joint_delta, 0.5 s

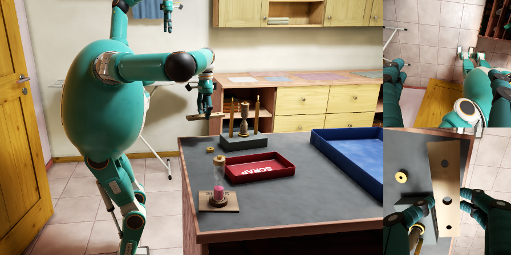R joints 85 74 -65 124 95 -89 -27, 381 -218 978, 1 -1 -100, -11 99 -1, 35, tips 0 -26 145, 12 26 147, -12 26 146. L joints 17 138 25 96 -36 107 -62, 289 331 1297, 0 0 -100, 0 -100 0, 126, tips 0 75 145, 12 -74 147, -12 -74 147. Torso joints 475. Base. Camera 127 -1403 1355, 15 93 -34, 99 -16 -1

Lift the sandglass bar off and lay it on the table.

R407459441488372578508485t500510497i500492498m500492498 L500500500500500500500500
